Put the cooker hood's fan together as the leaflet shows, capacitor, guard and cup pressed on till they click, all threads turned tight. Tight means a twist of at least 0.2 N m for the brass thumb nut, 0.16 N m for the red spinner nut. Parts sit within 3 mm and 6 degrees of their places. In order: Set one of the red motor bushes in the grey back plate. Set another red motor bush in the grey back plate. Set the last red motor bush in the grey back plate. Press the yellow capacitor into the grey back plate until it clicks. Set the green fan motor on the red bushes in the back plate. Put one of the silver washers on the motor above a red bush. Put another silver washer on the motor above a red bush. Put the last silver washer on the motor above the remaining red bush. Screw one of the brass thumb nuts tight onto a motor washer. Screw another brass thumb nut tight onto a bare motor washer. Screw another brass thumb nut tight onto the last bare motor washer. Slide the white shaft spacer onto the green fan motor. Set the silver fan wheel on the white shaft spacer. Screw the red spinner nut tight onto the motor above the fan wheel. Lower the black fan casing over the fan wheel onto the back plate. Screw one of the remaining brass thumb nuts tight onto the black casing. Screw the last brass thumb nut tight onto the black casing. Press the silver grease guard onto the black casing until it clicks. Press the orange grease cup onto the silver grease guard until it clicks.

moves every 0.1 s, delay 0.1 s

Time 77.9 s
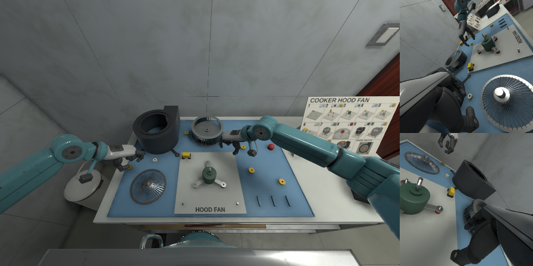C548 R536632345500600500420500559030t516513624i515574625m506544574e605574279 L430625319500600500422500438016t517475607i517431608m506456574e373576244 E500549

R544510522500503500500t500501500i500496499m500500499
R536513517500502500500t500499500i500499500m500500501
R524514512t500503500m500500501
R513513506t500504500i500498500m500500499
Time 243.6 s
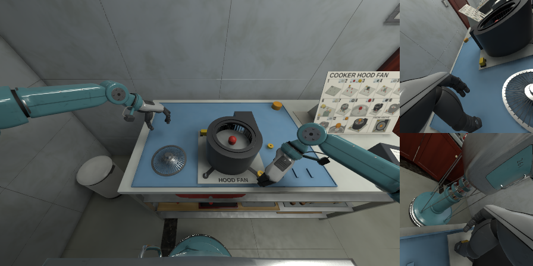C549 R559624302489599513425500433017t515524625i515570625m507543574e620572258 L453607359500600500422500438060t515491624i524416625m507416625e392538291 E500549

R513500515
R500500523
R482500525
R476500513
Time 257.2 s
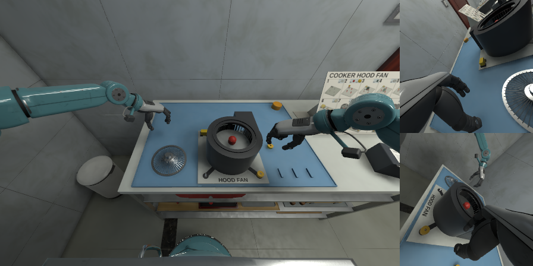C549 R570598327504600507417499556021t516522624i516572625m506544574e626561253 L453607359500600500422500438060t515491624i524416625m507416625e392538291 E500549

R527541540496519503500
R520543530498515502500
R514541520499510501500
R508532510500505500500
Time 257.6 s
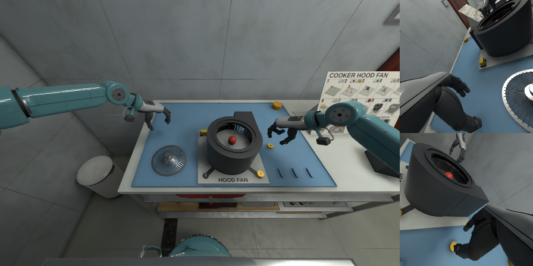C549 R580614341500600500434500575021t516522624i516572625m506544574e621570258 L453607359500600500422500438060t515491624i524416625m507416625e392538291 E500549

R503521504
hold
R500504500
hold
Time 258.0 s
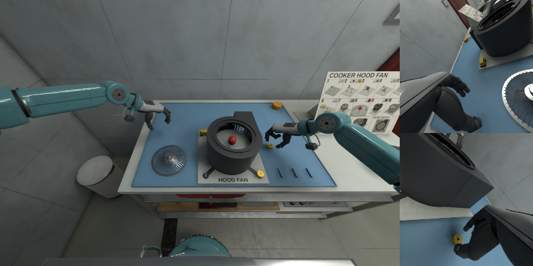C549 R582621343500600500436500577021t516522624i516572625m506544574e620572258 L453607359500600500422500438060t515491624i524416625m507416625e392538291 E500549

R500501500500501500500
hold
hold
R500504500500499500500
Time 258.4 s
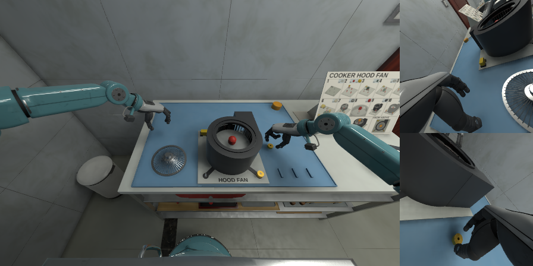C549 R582622343500600500436500577021t516522624i516572625m506544574e620572258 L453607359500600500422500438060t515491624i524416625m507416625e392538291 E500549

R500508500
R499510500
R499510500t500502500i500498500
R500508500t500504500i500496500
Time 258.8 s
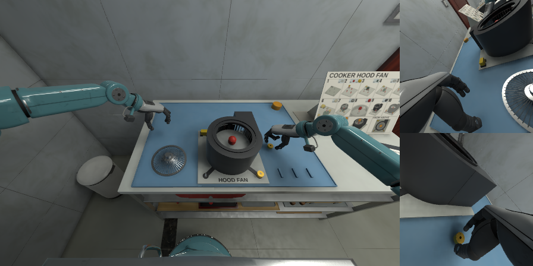C549 R582625343500600500436500577021t516522624i516572625m506544574e619573258 L453607359500600500422500438060t515491624i524416625m507416625e392538291 E500549

R500505500i500496500
R500503500t499504500i499496500
Ri499496500
Rt500503500i500495500
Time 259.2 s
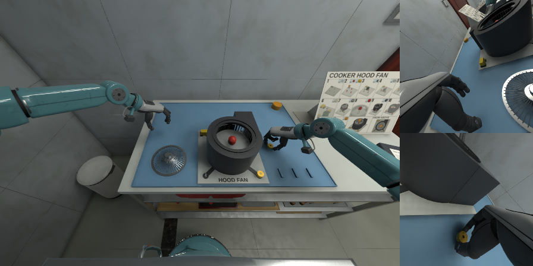C549 R582627343500600500436500577015t516526624i515568625m506544574e618574258 L453607359500600500422500438060t515491624i524416625m507416625e392538291 E500549

Rt500503500i500495500
Rt500501500i500498499
Rt501505499i501494498m500500499
R500499500t501510498i502491497m500500497
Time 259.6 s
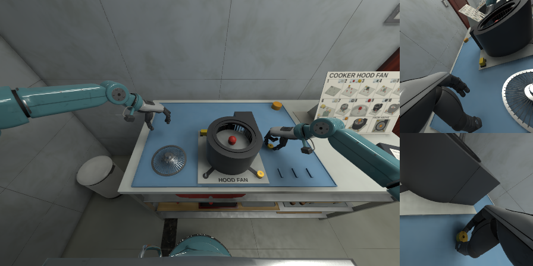C549 R582627343500600500436500577012t515527624i515565626m506544574e618574258 L453607359500600500422500438060t515491624i524416625m507416625e392538291 E500549

R500493500t501511497i502490497
R500483500t501512497i501490497m500500497
R497468499m500500497
R492455497m500500497
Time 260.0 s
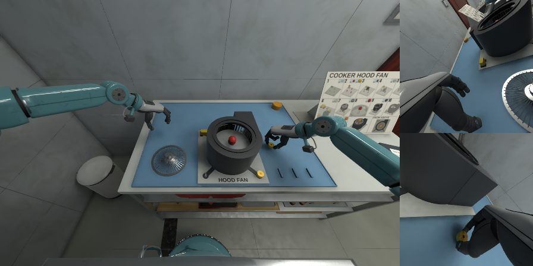C549 R582622343500600500436500577010t515528624i516563625m506544571e620571258 L453607359500600500422500438060t515491624i524416625m507416625e392538291 E500549

R483448492m500500497
R473448487
R465452483m500500497e502486509
R459457481499500500500
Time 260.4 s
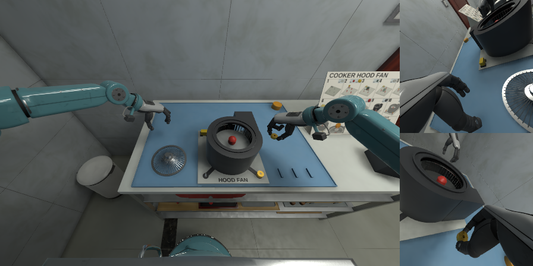C548 R573600339500600501436500577010t515528624i515563625m506544567e622565260 L453607359500600500422500438060t515491624i524416625m507416625e392538291 E500549

R454463479m500500497
R450469477
R448475476
R446480475t502511497m500501498
